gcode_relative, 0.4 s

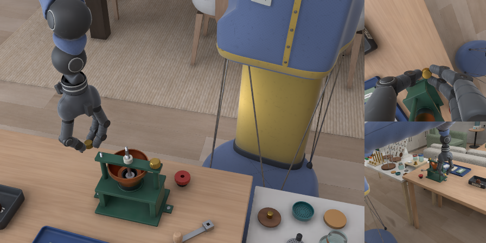R 691 -345 117, 0 1 -100, -94 35 0, 14, tips 0 -19 176, 15 19 178, -15 17 178. Camera 1332 227 925, -68 -31 -67, -41 91 0

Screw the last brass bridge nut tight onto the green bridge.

G91 G1 X4.5 Y6.8 Z41.1 A0.2 B-0.1 C9.1 S0.1
M100 (thumb) 0.0 1.0 0.0
M100 (index) 0.0 -1.1 0.0
